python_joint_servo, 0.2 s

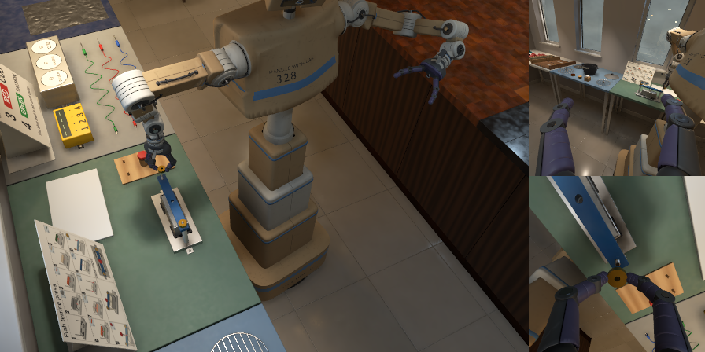R joints -24 109 -97 130 32 -17 -150, -48 -501 170, 0 -1 -100, -68 -73 1, 22, tips 0 -19 146, 0 20 146. L joints 16 63 8 96 -78 51 137, 348 301 449, 17 -98 -14, -96 -20 19, 126, tips 0 75 146, 0 -74 147. Torso joints 723. Base. Camera 1051 -881 1528, -49 38 -78, 59 81 3
right.servo_j([-0.421, 1.907, -1.696, 2.277, 0.567, -0.305, -2.623])
right.gripper.move(0.022)
right.move_thumb(0.000, -0.019, 0.146)
right.move_index(0.000, 0.020, 0.146)
left.servo_j([0.271, 1.100, 0.137, 1.668, -1.370, 0.894, 2.386])
left.gripper.move(0.126)
left.move_thumb(0.000, 0.075, 0.146)
left.move_index(0.000, -0.074, 0.147)
torso.move(0.723)
base.move(0.000, 0.000, 0.000)

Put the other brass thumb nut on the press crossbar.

right.servo_j([-0.418, 1.910, -1.673, 2.266, 0.539, -0.301, -2.600])
right.gripper.move(0.007)
right.move_thumb(0.000, -0.005, 0.140)
right.move_index(0.000, -0.001, 0.138)
